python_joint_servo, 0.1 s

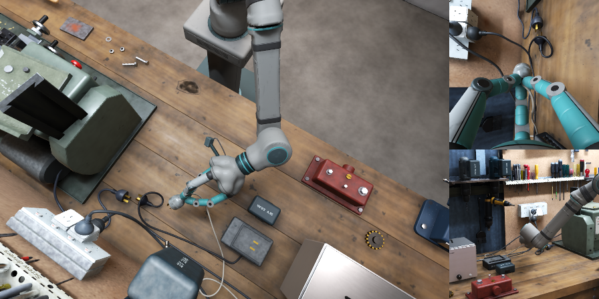R joints 47 17 35 88 -84 63 -34, 271 -640 124, -49 -77 -41, 38 23 -90, 2, tips 0 -16 179, 5 4 179, -10 -1 178. Camera 394 -645 867, -14 23 -96, 85 53 0
arm.servo_j([0.815, 0.289, 0.607, 1.537, -1.469, 1.095, -0.586])
arm.gripper.move(0.002)
arm.move_thumb(0.000, -0.016, 0.179)
arm.move_index(0.005, 0.004, 0.179)
arm.move_middle(-0.010, -0.001, 0.178)

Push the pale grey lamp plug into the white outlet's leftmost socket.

arm.servo_j([0.837, 0.180, 0.638, 1.599, -1.552, 1.049, -0.430])
arm.gripper.move(0.000)
arm.move_thumb(0.000, 0.001, 0.173)
arm.move_index(-0.003, 0.001, 0.175)
arm.move_middle(0.004, -0.006, 0.170)
